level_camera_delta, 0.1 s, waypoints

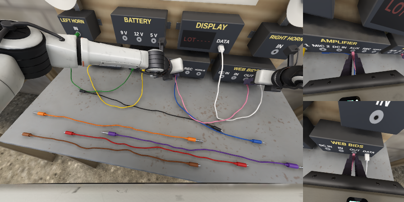R 459 418 420, 12 75 65, 98 0 -18, 11. L 119 420 477, 42 70 58, 90 -41 -16, 12. Base. Head 0 54. Camera 480, 0 80 59, 100 0 0

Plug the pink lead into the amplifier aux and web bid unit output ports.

R502499507502500500489 L501500503500500500488 B500500500 E502499
